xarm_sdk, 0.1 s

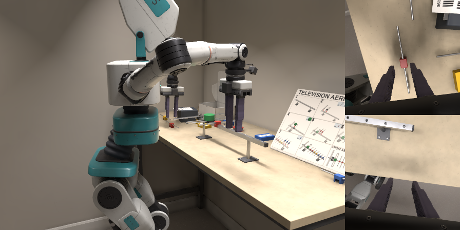R 400 -299 179, 0 0 -100, 35 -94 0, 46. L 217 412 74, -5 -2 -100, 94 33 -5, 38. Base. Camera 122 -1351 452, 6 98 -21, 100 -6 -1
right.set_servo_cartesian([400.1, -299.5, 179.5, -179.8, 0.1, 20.5])
right.set_gripper_position(304)
left.set_servo_cartesian([217.3, 412.0, 73.5, -176.9, -0.1, 109.4])
left.set_gripper_position(251)
base.move(0.0, 0.0, 0.0)

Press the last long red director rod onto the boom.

left.set_servo_cartesian([217.7, 411.9, 73.0, -176.8, 0.0, 109.4])
